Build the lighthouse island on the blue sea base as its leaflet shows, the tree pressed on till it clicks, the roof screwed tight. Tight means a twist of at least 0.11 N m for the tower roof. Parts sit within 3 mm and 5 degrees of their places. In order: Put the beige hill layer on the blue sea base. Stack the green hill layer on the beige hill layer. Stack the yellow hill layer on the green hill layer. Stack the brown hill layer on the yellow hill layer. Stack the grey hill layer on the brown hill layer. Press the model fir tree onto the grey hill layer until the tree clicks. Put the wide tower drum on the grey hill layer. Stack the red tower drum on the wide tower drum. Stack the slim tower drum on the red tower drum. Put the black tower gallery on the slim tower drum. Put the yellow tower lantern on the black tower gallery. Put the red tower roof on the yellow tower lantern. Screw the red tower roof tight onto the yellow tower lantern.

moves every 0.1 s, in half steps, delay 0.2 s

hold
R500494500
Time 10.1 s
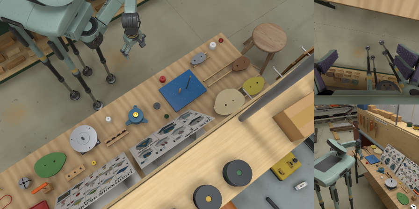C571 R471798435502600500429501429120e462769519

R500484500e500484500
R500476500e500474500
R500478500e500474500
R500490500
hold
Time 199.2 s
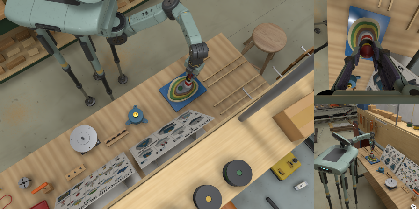C571 R546799397500600501569501428028e522768479

R500498500500616502500
R500500500500618502500e506512496
R498500500500616502500
R498500500498616500500e504508498
R498500500498616502500e498498502
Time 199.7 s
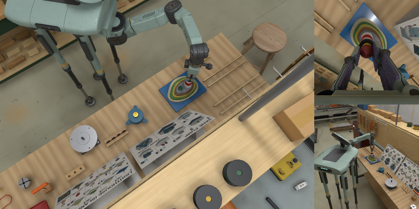C571 R547799397500600501462501407028e526774477

R498500500500618502500
R498500500500618502500e498496502
R498500502500616502500
R498500502500618502500e498496502
R500500502500616502500e498496502
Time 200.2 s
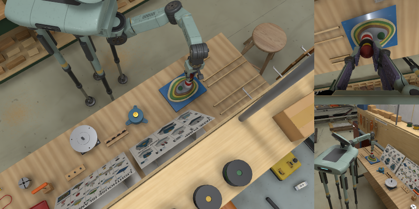C571 R546799397500600501403500476028e526774477

R500500502500618502500
R500500502500618502500e500498500
R500500502500618502500
R500500502500616502500e498496502
R500500502500618500500e500500500
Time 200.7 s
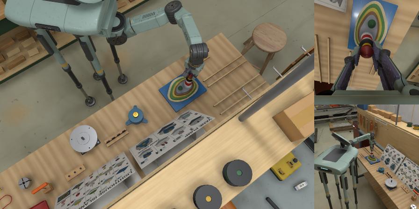C571 R546799397500600500430500571028e526774477

R500500502500616500500e502502498
R500500502500618500500e500498498
R500500502500618500500
R502500502500614500500e498496500
R502500500500608500500
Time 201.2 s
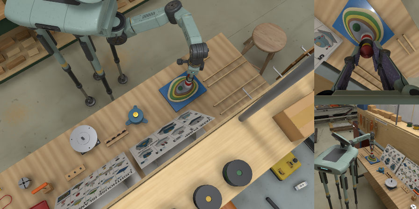C571 R546799397500600500527500596028e526774477

R502500500500594500500e502504496
R502500500500576500500
R500500500500554500500
R500500500500530500500
R502500500500512500500
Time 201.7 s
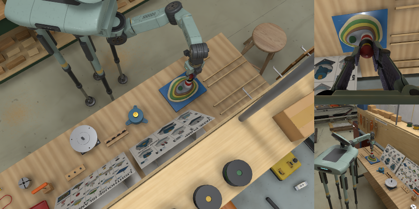C571 R546799397499600500591500541028e526776476

hold
hold
R502500500500500500514
R500500500500500500509
hold
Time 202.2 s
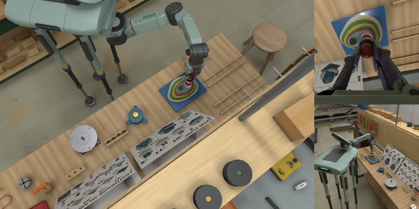C571 R546799397499600500593500536028e527776476

hold
R500500500500494500500
R500500500500466500500
R500500500500434500500
R500498500500406500500
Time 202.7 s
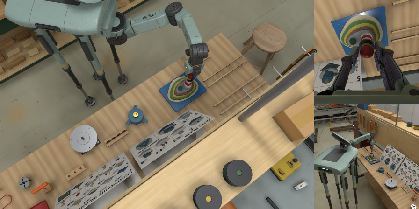C571 R546799397499600500590501544037e526776476

R500498500500392500500
R502500500502384500500
R500500500500380500500
R500500500500384498500
R500500500500386498500
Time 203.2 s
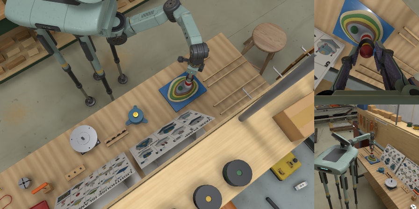C571 R546799397499600501526499596037e524771478

R500500500500382500500e490482502
R500500500500382500500e494488502
R500500500500382500500e502502502
R500500500500384500500
R500500500500384500500e502504500
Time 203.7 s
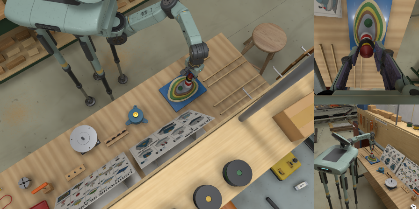C571 R546799397500600501430499571037e521765479

R500500502500382500500
R500500500500382498500e502506500
R500498500500384498500
R500500498500382500500e504506498
R502500500500384500500e500500500
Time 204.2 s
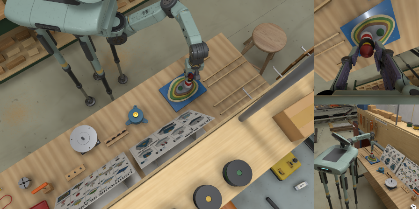C571 R546799397500600500407500464037e520765479

R500500500500382500500e504506498
R500500502500384500500e502502500
R500500500500382500500e504506498
R500502500502380500500e500500500
R500500500502384500500e502502498
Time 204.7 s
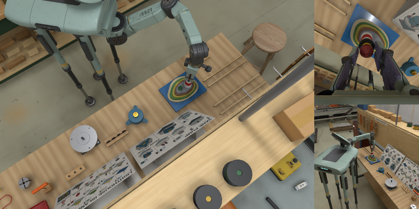C571 R546799397500600500473500404037e521765479

R500498500500384500500e498496500
R500500500500384500500e500502500
R500500500500384500500
R500500500500390500500e494490502
R500500500500404498500e500500500
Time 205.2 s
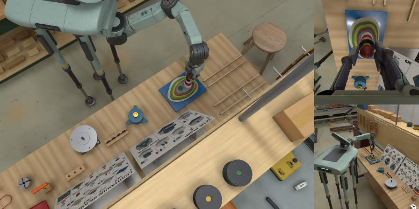C571 R546799397499600500570501429037e521765479

R500502500500424500500
R500502500500444500481
R500500502500470500500
hold
hold
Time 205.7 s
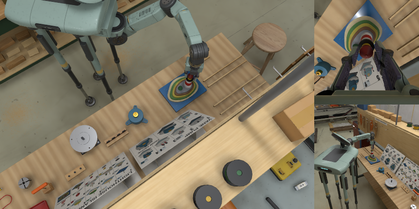C571 R546799397500600500600500491035e520764479

hold
R500500498500500500500
R500500498500506500500
R500500498500534500500
R500500498500566500500
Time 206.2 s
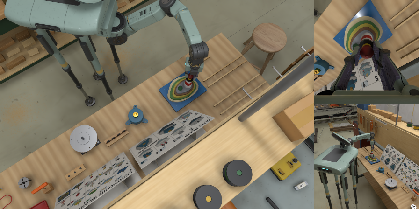C571 R546799397500600500600500492028e519763480

R500500498500594500500
R500500498500608500500e522536494
R500500498500616500500
R500500498500618502500
R498500500500618502500
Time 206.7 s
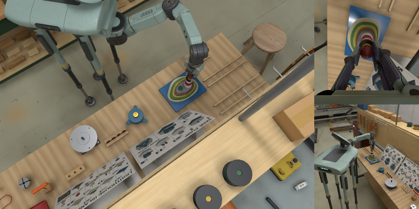C571 R547799397500600501563501422028e524770478

R498500500500620502500
R498500500498620502500e504510500
R498500500498620502500
R498500500500618500500e498498504
R498500500500620500500e500500502
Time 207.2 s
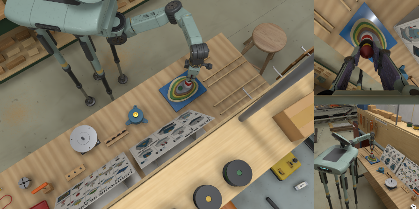C571 R547800397500600501474500403028e526774477

R498502502500620502500e498496504
R498502502500618502500e500500502
R498502502500616502500e502504498
R498502502500618502500e500502502
R498502502500618502500
